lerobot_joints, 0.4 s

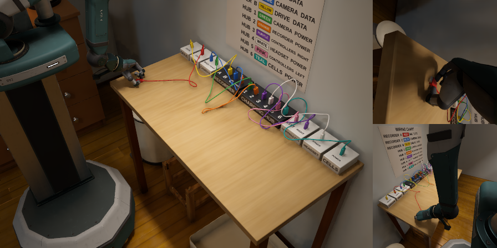R joints -93 65 128 -63 -50, 54 436 0, 44 38 -82, -65 76 0, 7, tips 17 31 106, 18 63 107, 6 44 74. Torso joints 699. Base. Camera 1197 -62 897, -62 38 -68, 56 83 -5
{"j1.pos": -92.9, "j2.pos": 64.9, "j3.pos": 128.1, "j4.pos": -62.6, "j5.pos": -49.5, "grip.pos": 7, "thumb_x.pos": 17.2, "thumb_y.pos": 31.3, "thumb_z.pos": 106.3, "index_x.pos": 17.9, "index_y.pos": 62.8, "index_z.pos": 107.5, "middle_x.pos": 6.3, "middle_y.pos": 43.6, "middle_z.pos": 74.0, "t1.pos": 698.6, "forward.pos": 0.0, "left.pos": 0.0, "turn_left.pos": 0.0}

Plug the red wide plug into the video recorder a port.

{"j1.pos": -92.7, "j2.pos": 65.2, "j3.pos": 128.0, "j4.pos": -62.5, "j5.pos": -49.7, "grip.pos": 0, "thumb_x.pos": 18.1, "thumb_y.pos": 34.9, "thumb_z.pos": 104.1, "index_x.pos": 18.9, "index_y.pos": 57.7, "index_z.pos": 105.3, "middle_x.pos": 6.3, "middle_y.pos": 43.6, "middle_z.pos": 71.0, "t1.pos": 698.4, "forward.pos": 0.2, "left.pos": 0.0, "turn_left.pos": 0.0}
